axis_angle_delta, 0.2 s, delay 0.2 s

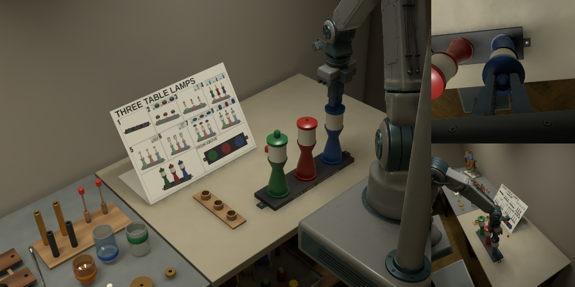R 445 -213 1010, 0 0 -100, -1 -100 0, 17. Base. Camera -512 909 1899, 67 -48 -57, -62 -78 -7

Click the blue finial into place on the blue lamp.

position: 0.0 0.0 0.4; gripper: 2.8
base: 0.0 0.0 0.0
